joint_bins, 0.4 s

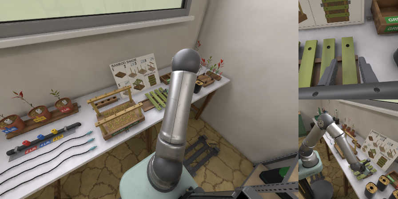R joints 44 36 -10 111 93 40 49, 501 -382 56, 73 0 -68, 0 -100 0, 42. Torso joints 470. Base. Camera 0 108 661, 58 -36 -73, -53 -85 0

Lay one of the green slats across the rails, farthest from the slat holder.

129 140 131 125 142 127 113 97 128 128 128 128
